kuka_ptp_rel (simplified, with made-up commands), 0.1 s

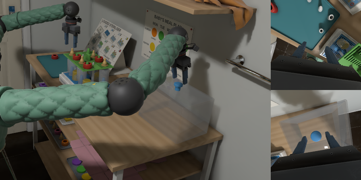R joints 107 30 -92 81 -86 87 -143, 930 -104 244, 25 6 -97, 24 -97 0, 64. L joints -36 90 58 120 101 -109 65, 529 567 191, 0 0 -100, 55 -84 0, 64. Torso joints 476. Camera 257 -1306 798, 33 85 -42, 94 -31 10

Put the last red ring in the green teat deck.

L: PTP_REL {A1 0.26, A2 -2.15, A3 -0.37, A4 -0.85, A5 -2.01, A6 -0.80, A7 -0.78}
